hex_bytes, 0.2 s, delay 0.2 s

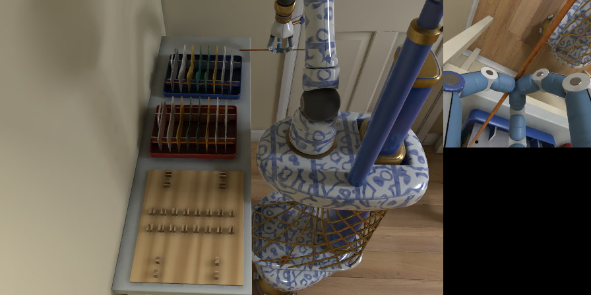R 212 1071 1283, 0 100 -2, -5 -2 -100, 0, tips 0 -11 132, 6 4 132, -5 3 132. Base. Camera 1143, -1 80 60, 100 2 0

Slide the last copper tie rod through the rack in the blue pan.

7E984A8627FD7E581CFCE800800800800800800800800800800800800
